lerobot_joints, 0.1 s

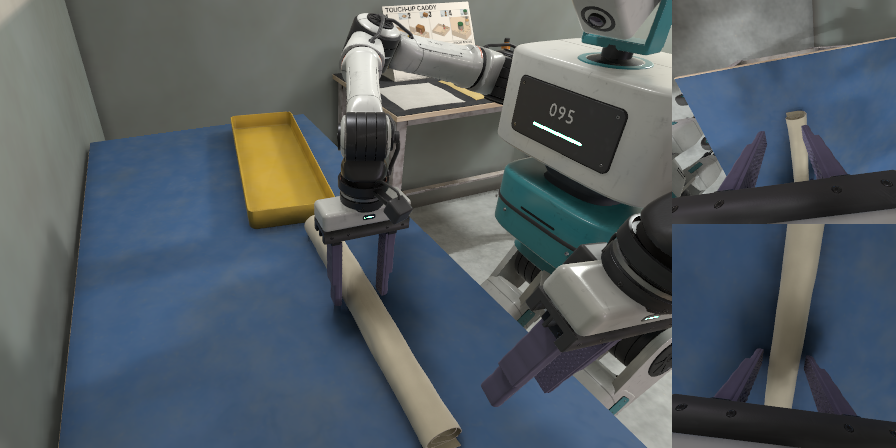R joints 106 7 -108 79 -71 79 -20, 483 2 26, 0 0 -100, 100 -5 0, 66. L joints 118 71 -100 108 -70 85 -54, 444 296 132, 17 -26 -95, 98 -1 18, 57. Torso joints 252. Base. Camera 726 496 507, -32 -78 -54, -93 38 0
{"right_j1.pos": 106.4, "right_j2.pos": 7.4, "right_j3.pos": -107.7, "right_j4.pos": 78.7, "right_j5.pos": -70.6, "right_j6.pos": 78.6, "right_j7.pos": -20.3, "right_grip.pos": 51, "left_j1.pos": 117.5, "left_j2.pos": 70.9, "left_j3.pos": -100.1, "left_j4.pos": 108.0, "left_j5.pos": -70.3, "left_j6.pos": 85.3, "left_j7.pos": -53.6, "left_grip.pos": 44, "t1.pos": 251.8, "forward.pos": 0.0, "left.pos": 0.0, "turn_left.pos": 0.0}

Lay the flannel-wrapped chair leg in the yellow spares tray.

{"right_j1.pos": 105.6, "right_j2.pos": 7.4, "right_j3.pos": -108.1, "right_j4.pos": 78.8, "right_j5.pos": -71.1, "right_j6.pos": 77.9, "right_j7.pos": -20.3, "right_grip.pos": 51, "left_j1.pos": 117.5, "left_j2.pos": 70.9, "left_j3.pos": -100.1, "left_j4.pos": 108.0, "left_j5.pos": -70.3, "left_j6.pos": 85.3, "left_j7.pos": -53.5, "left_grip.pos": 44, "t1.pos": 251.8, "forward.pos": 0.1, "left.pos": 0.1, "turn_left.pos": 0.0}
